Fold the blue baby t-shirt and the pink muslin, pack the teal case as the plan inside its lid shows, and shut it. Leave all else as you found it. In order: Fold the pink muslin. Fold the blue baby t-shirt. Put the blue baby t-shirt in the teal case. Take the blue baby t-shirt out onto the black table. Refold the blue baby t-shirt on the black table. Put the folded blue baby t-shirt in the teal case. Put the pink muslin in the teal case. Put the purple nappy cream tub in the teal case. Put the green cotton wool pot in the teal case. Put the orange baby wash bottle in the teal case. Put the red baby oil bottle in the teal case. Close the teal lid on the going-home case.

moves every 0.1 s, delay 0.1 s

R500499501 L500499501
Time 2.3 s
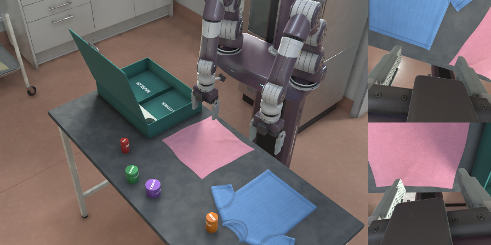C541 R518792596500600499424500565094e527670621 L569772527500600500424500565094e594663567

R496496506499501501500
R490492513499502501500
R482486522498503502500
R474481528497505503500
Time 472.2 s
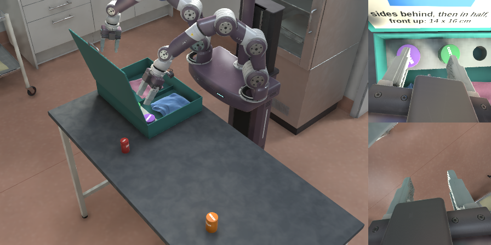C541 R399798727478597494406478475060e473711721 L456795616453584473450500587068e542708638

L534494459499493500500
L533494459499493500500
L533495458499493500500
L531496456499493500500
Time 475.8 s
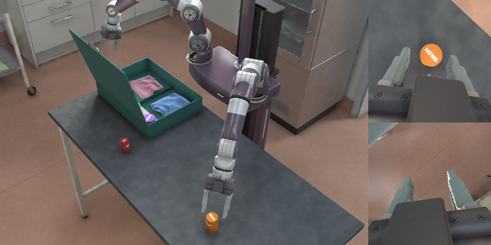C541 R399798727478597494406477475060e473711721 L523810479481580443405500532062e553739574

L497513494500500500496
L497513494
L497513494
L497510496
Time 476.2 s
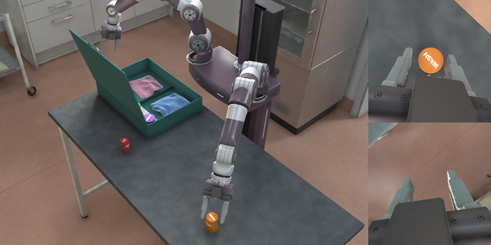C541 R399798727478597494406477475060e473711721 L522816476481580443405500532058e552745571

L498506497
L500502499
hold
hold
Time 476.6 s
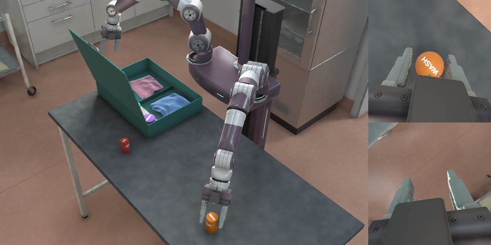C541 R399798727478597495406477475060e473711721 L521819475481580443405500532058e552747570

L500499501500500501488
hold
hold
hold
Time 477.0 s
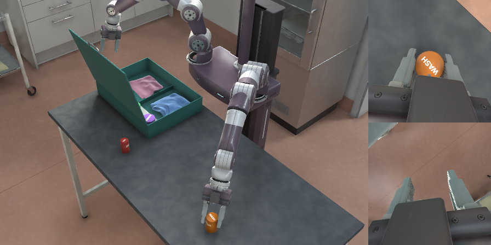C541 R399798727478597495406477475060e473711721 L521819475481580443405500532046e552747570

L501499500500500500493
hold
hold
hold
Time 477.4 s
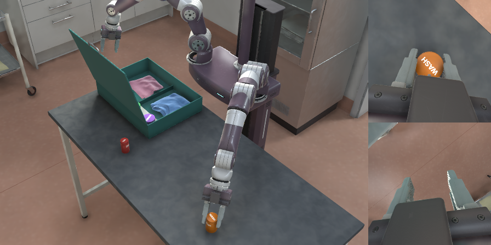C541 R399798727478597494406477475060e473711721 L521818475481580443405500532041e552747570

L501501501500500500490
L501501501500500500490
L501501501500500500490
hold
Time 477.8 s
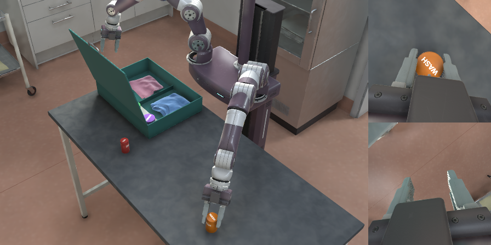C541 R399798727478597494406477475060e473711721 L521818475481580443405500532041e552747570

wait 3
L502490505
L503479510
L501469520500502500500
L499470531500503499500
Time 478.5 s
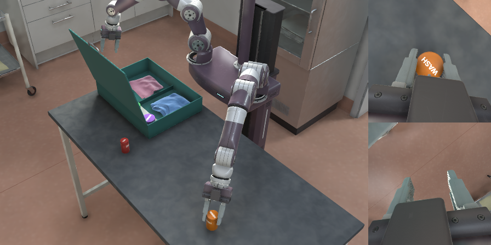C541 R399798727478597495406478475060e473711721 L521813477481580443405500532041e553739574

L496474540500505500500
L494479547501506500500
L493483549501506500500
L493484550501507500500
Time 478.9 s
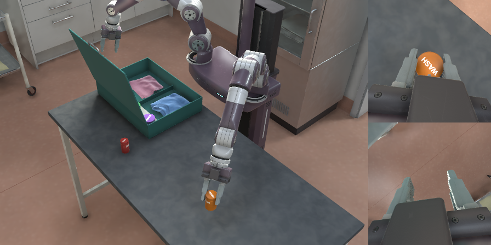C541 R399798727478597495406477475060e473711721 L519803494477579444408500539041e554722587

L493484550501507500500
L493484550501507500500
Re500501500 L491485549501507500500e504474531
L488488549501507500500
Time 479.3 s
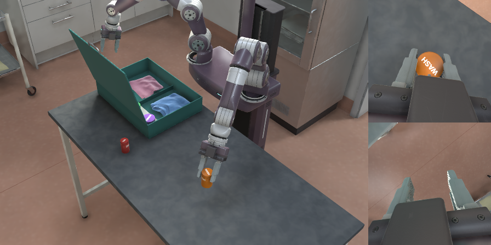C541 R399798727478597494406478475060e473711721 L516797515472579446412501547041e556711601

L483490548501508500500
L479493548501509500500
L476494546501510500500
L474496546501510500500
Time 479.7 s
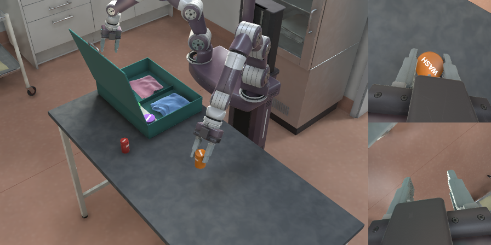C541 R399798727478597495406478475060e473712721 L508793535466579450418501557041e557704612

L474496546501510500500
L473496546501510500500
L473495547501510500500
L473495547500510500500
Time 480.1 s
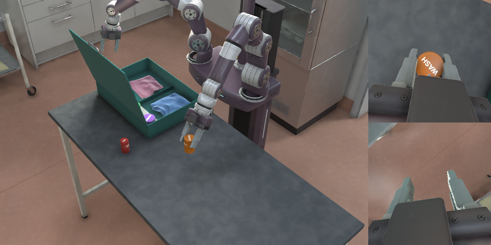C541 R399798727478597495406477475060e473712721 L497792553460580456427501568041e556701621

L473495548500510501500
L473496548501510501500
L473496548501510500500
L473496549500510500500
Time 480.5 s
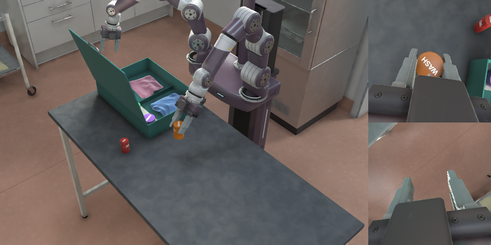C541 R399798727478597495406478475060e473712721 L486791572454580462437500578041e557700628

L473496548500510501500
L472498547501509501500
L470499545501508501500
L469500544501508500500
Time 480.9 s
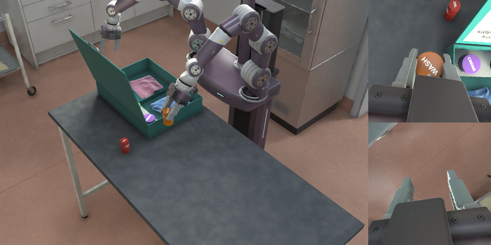C541 R399798727478597494406477475060e473712721 L474790592449580468447501585041e555703633

L469500542501508500500
L467501542501507501500
L467501542501507501500
L468501541500507501500
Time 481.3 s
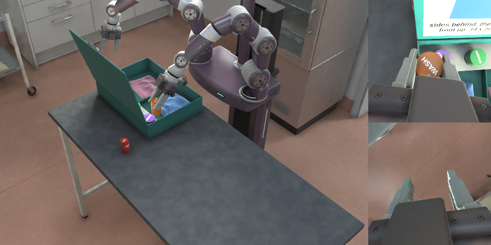C541 R399798727478597495406477475060e473712721 L460790609447580473456501590041e547706636

L467500541500507501500
L467500541501507501500
L468500541501506501500
L468500542500507501500
